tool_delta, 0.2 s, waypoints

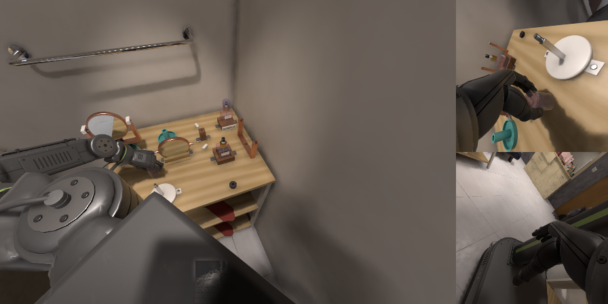R 165 808 -260, -12 99 5, -82 -7 -56, 81, tips 13 -10 103, 18 89 104, 3 90 105, -11 90 102, -24 88 86. L -298 545 347, -12 96 25, -99 -10 -9, 31, tips 13 -17 104, 20 -60 105, 6 -60 105, -8 -34 49, -18 -33 45. Base. Head 35 51. Camera 1360, 0 78 62, 100 0 0

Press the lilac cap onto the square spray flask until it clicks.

R500500500500500500500 L486500453499500496485t501485497i499508499m500507498r500499499l500499498 E499500
